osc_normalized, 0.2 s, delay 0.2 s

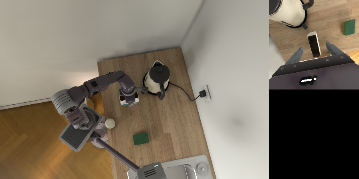R 371 -152 194, 0 0 -100, -71 -71 0, 97. Camera 243 -287 1127, 18 14 -97, 57 -82 -1

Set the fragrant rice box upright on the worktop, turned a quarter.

[-0.001, -0.001, -0.191, -0.002, -0.002, -0.014, -0.36]
